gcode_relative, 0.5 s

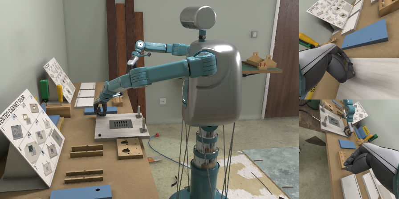R 500 -381 183, 0 0 -100, 50 87 1, 0, tips 8 40 123, 20 47 125, 3 51 126. L 629 16 19, 2 -2 -100, -84 54 -3, 4, tips 17 -33 107, 18 -58 109, 7 -45 63. Base. Camera 189 1550 602, 9 -95 -29, -100 -10 1

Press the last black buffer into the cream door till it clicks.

T1 G91 G1 X0.0 Y0.0 Z0.0 A0.0 B0.0 C0.0 S0.2
T2 G91 G1 X0.2 Y-0.1 Z0.6 A0.0 B0.0 C0.0 S30.1
T2 M100 (thumb) -1.2 18.7 3.5
T2 M100 (index) -2.4 -20.4 -2.0
T2 M100 (middle) 0.0 2.0 7.1
